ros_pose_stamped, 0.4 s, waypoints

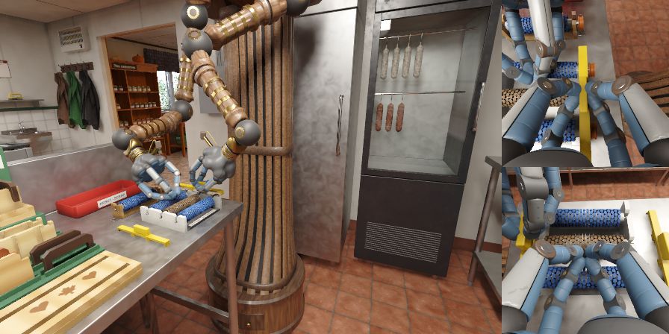R 590 -49 65, 8 75 -65, 66 -53 -53, 5, tips 0 -18 177, 16 -3 178, 4 7 173, -8 -5 173. L 500 6 87, -7 -73 -68, -75 -41 52, 9, tips 0 12 176, 15 -6 176, 5 -16 173, -10 4 175. Base. Camera 1252 544 390, -88 -39 -26, -40 92 -3
right_pose: {position: {x: 0.5896, y: -0.0491, z: 0.0651}, orientation: {x: -0.855, y: -0.308, z: -0.181, w: 0.376}}
right_gripper: {position: 0.0050}
right_thumb: {thumb_x: 0.0000, thumb_y: -0.0180, thumb_z: 0.1775}
right_index: {index_x: 0.0159, index_y: -0.0028, index_z: 0.1778}
right_middle: {middle_x: 0.0038, middle_y: 0.0066, middle_z: 0.1732}
right_ring: {ring_x: -0.0075, ring_y: -0.0053, ring_z: 0.1734}
left_pose: {position: {x: 0.4998, y: 0.0056, z: 0.0868}, orientation: {x: 0.828, y: -0.391, z: 0.138, w: 0.377}}
left_gripper: {position: 0.0086}
left_thumb: {thumb_x: 0.0000, thumb_y: 0.0125, thumb_z: 0.1760}
left_index: {index_x: 0.0152, index_y: -0.0063, index_z: 0.1755}
left_middle: {middle_x: 0.0055, middle_y: -0.0158, middle_z: 0.1733}
left_ring: {ring_x: -0.0100, ring_y: 0.0035, ring_z: 0.1749}
base: {forward: 0.0000, left: 0.0000, turn_left: 0.000}

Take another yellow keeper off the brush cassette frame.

right_pose: {position: {x: 0.5880, y: -0.0474, z: 0.0626}, orientation: {x: -0.852, y: -0.308, z: -0.182, w: 0.383}}
right_gripper: {position: 0.0104}
right_thumb: {thumb_x: 0.0000, thumb_y: -0.0167, thumb_z: 0.1768}
right_index: {index_x: 0.0138, index_y: -0.0011, index_z: 0.1770}
right_middle: {middle_x: -0.0008, middle_y: 0.0136, middle_z: 0.1770}
right_ring: {ring_x: -0.0149, ring_y: 0.0023, ring_z: 0.1768}
left_pose: {position: {x: 0.4852, y: 0.0341, z: 0.1090}, orientation: {x: 0.829, y: -0.391, z: 0.136, w: 0.376}}
left_gripper: {position: 0.0000}
left_thumb: {thumb_x: 0.0010, thumb_y: -0.0235, thumb_z: 0.1450}
left_index: {index_x: -0.0328, index_y: 0.0078, index_z: 0.1295}
left_middle: {middle_x: -0.0031, middle_y: 0.0252, middle_z: 0.1363}
left_ring: {ring_x: 0.0340, ring_y: -0.0044, ring_z: 0.1320}
